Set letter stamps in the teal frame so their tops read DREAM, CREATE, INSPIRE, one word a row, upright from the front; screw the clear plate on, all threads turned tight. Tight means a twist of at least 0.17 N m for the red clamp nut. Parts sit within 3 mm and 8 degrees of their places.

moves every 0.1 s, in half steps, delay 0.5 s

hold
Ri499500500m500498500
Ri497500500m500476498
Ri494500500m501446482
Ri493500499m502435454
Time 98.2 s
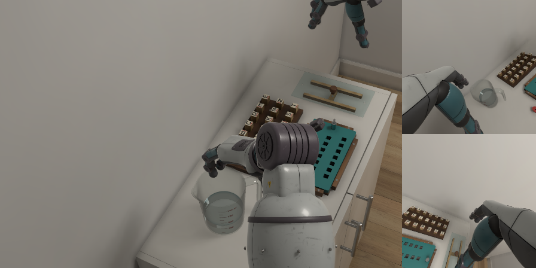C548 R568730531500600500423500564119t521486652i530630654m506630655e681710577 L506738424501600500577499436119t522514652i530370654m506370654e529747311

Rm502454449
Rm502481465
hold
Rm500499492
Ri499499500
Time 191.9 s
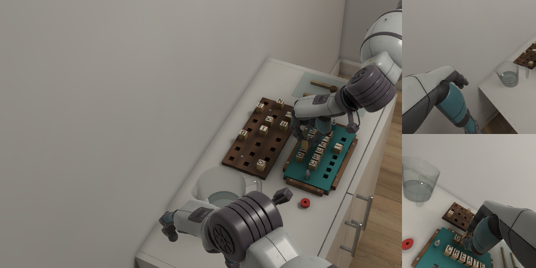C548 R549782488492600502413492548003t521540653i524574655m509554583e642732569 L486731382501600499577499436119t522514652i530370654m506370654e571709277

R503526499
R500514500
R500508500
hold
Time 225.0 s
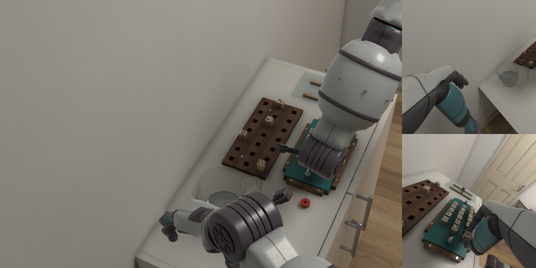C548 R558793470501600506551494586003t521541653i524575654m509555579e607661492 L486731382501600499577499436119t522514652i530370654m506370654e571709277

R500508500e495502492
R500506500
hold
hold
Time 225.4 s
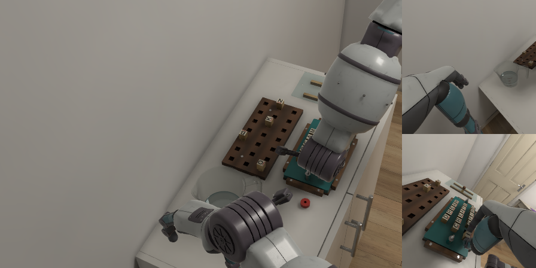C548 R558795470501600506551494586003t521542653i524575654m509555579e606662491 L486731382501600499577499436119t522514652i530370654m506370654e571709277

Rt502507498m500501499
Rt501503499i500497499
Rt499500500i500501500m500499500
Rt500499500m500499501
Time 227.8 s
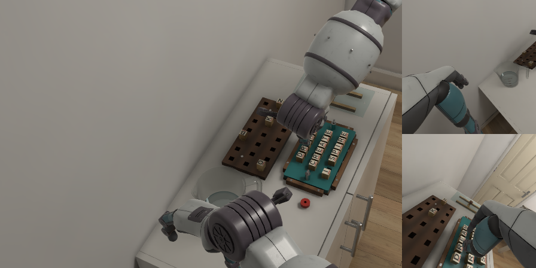C548 R548788498502600506550494587010t521536653i523580654m508554591e612680527 L486731382501600499577499436119t522514652i530370654m506370654e571709277

R466504587
R475518564502498501500
R485534540e493516503
R493538519e491514499
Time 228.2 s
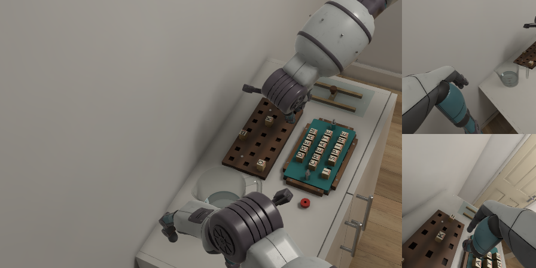C548 R541788518502600506548494587010t521536653i523580654m509554593e617687538 L486731382501600499577499436119t522514652i530370654m506370654e571709277

R497530505
R500518500
R500508500
R500504500
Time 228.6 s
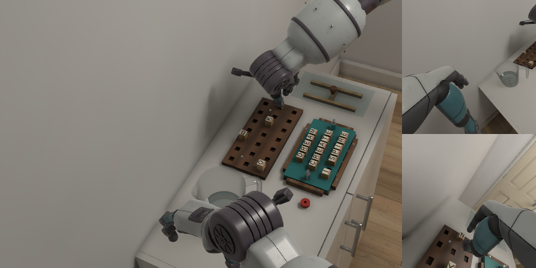C548 R535790534503600505547494588010t521536653i523580654m509554593e619692543 L486731382501600499577499436119t522514652i530370654m506370654e571710277

hold
hold
Rt500499501i500502501
R497498501t500502501i500498501
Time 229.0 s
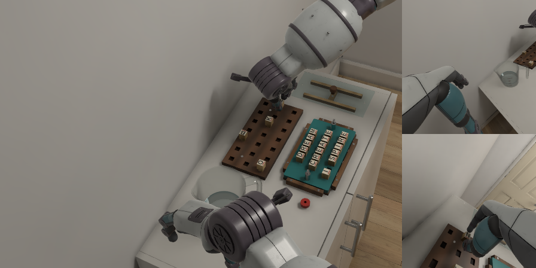C548 R534796536503600506547494588010t521536653i523580654m509554593e617695543 L486731382501600499577499436119t522514652i530370654m506370654e571710277

Rt501504500i501494500
Rt501506500
R500496500t500506500i501494500
R500486500t500500499i500499500
R500474500500498500500t500503499i500496499m500500499
R501452494500488500500t501506498i501493498m500500496
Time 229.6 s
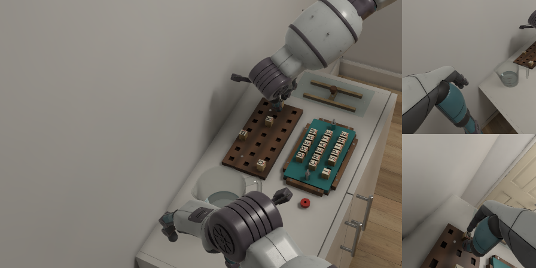C548 R534796536502600506547494588011t521536653i523581655m509554593e617695543 L486731382501600499577499436119t522514652i530370654m506370654e571710277

R508438484500474500500t501509497i501491497e534480521
R521446457500458500500m500500496e543478526
R533470434500446500500t501510498i502491498m500500496e543472521
R539488421500440500500m500500496e539464512
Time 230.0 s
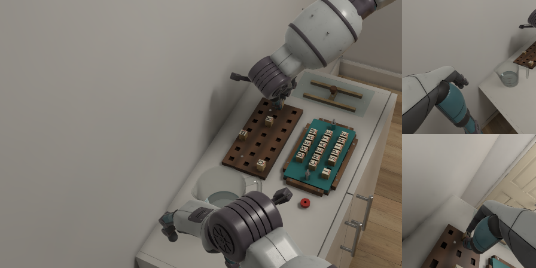C548 R534795536502600506547494588004t521540654i524576656m509554593e617695543 L486731382501600499577499436119t522514652i530370654m506370654e571710277

R539496416500440500500m500500496
R540502414500440500500i501491497m500500496e532500524
R540502414498440499500e532522536
R541502417498440499500m500500496e530512528
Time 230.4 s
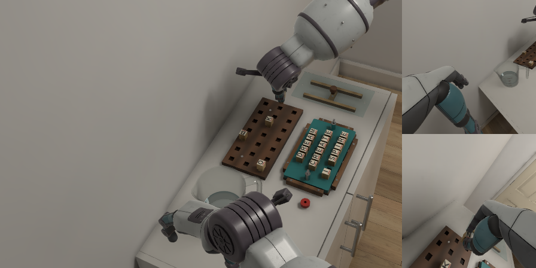C548 R536784532501600506530494595003t521540653i524574655m509554589e624690546 L486731382501600499577499436119t522514652i530370654m506370654e571710277

R541502417498440499500e527520528
R539502416498440499500e526532534
R539502416497442501500m500501498
R537502419497442501500
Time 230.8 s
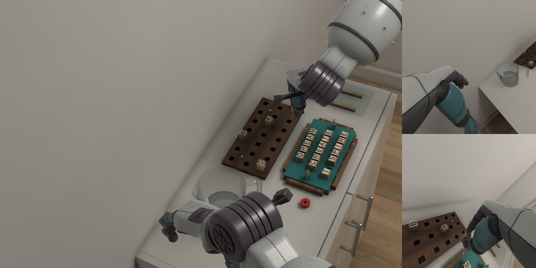C548 R544782514498600508485492599003t521541653i525574655m509554583e631685549 L486731381501600500577499436119t522514652i530370654m506370654e571709277

R536508421498444499500e517506515
R527522439498456499500e505512508
R518534459497472498500e496522507
R509536482497486498500e495526509
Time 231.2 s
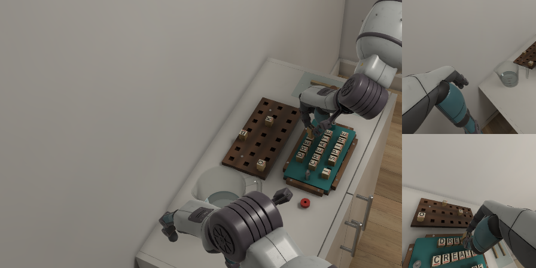C548 R552782495495600506444492582003t521541653i524574655m509554580e637690555 L486731382501600499577499436119t522514652i530370654m506370654e571710277

R502528497e496520507
R499518502e496512502
R499510502
hold
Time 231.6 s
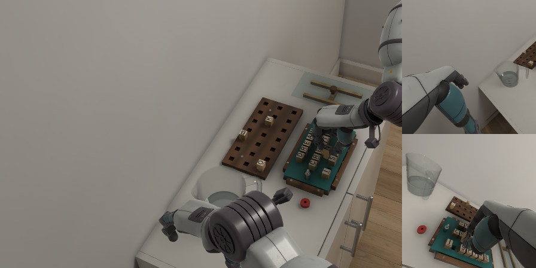C548 R560784479493600505416491554003t521541653i524574655m509555578e639691557 L486731382501600499577499436119t522514652i530370654m506370654e571709277

hold
hold
R500500500499502502500
R501502498500506504500
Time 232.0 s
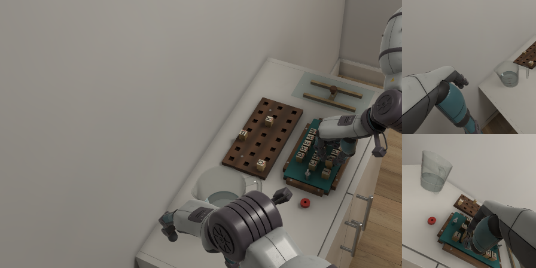C548 R561790477493600503413493549003t521541653i524574655m509555578e638695558 L486731382501600499577499436119t522514652i530370654m506370654e571710277

R501504498500508504500
R501506498
R500508500
R500508500
R500508500t503509497
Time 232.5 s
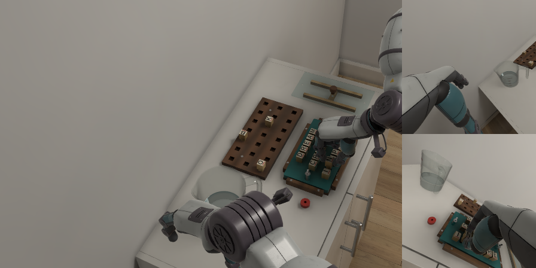C548 R561790477493600502413493550003t521541653i524574655m509555578e638696558 L486731382501600499577499436119t522514652i530370654m506370654e571710277

R500510500
R500512500
R500510500
R500510500
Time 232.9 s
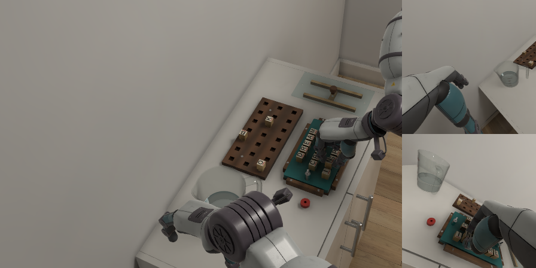C548 R561791477491600502415491553003t521541653i524574655m509555578e636697558 L486731382501600499577499436119t522514652i530370654m506370654e571710277

R501510498
R500508500
R498504499
Re498492496
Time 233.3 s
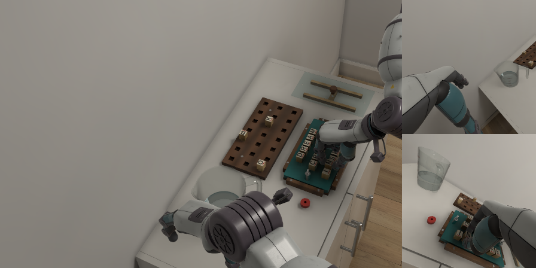C548 R561794477491600502415491553004t522541653i524574655m509555578e635699558 L486731382501600499577499436119t522514652i530370654m506370654e571710277

hold
hold
R500500500t501505499i501496499
Rt501500500i500499500
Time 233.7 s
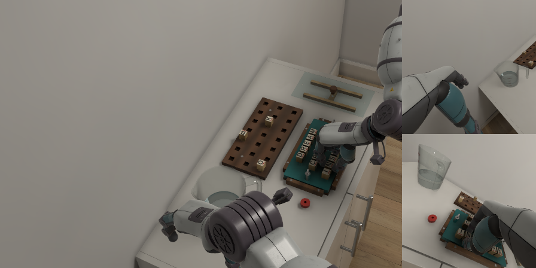C548 R561795477491600502415491553004t522541653i524574655m509555578e635700558 L486731382501600499577499436119t522514652i530370654m506370654e571710277

Rt500499500i500501500
hold
Rt500499500i500501500
Rt500499500i500501500
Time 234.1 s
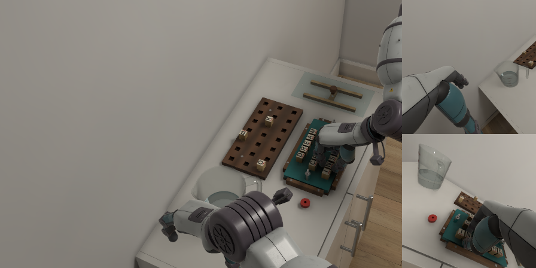C548 R561796476491600502415491553004t522541653i524574655m509555578e634699558 L486731382501600499577499436119t522514652i530370654m506370654e571709277

Rt500495500i499505500m500500501
Rt500492500i499509500m500499507
Rt500494500i499508500m500498509
Ri499507500m500497506
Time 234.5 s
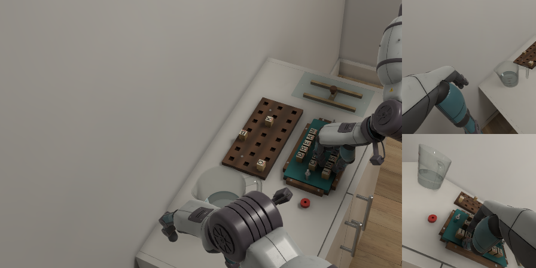C548 R561796476491600502415491553006t522539653i524576655m509555578e634699558 L486731382501600499577499436119t522514652i530370654m506370654e571710277

Ri498507500m500500507
Ri498508500m500502505
R498496503m499502505
R498486503i498509501
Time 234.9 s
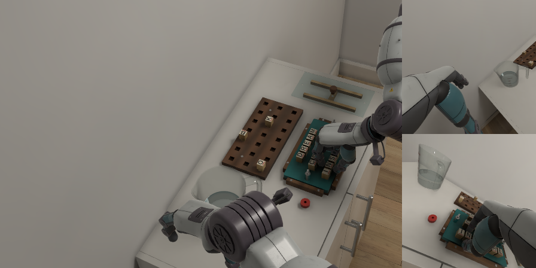C548 R561796476491600502415491553012t522534653i524579655m509555581e634699558 L486731382501600499577499436119t522514652i530370654m506370654e571710277

R499472509501496498500i498509502m500500501
R500458519501486498500i498508502
R504458535501472498500e585476537
R511474556501456498500i500498500e618492552
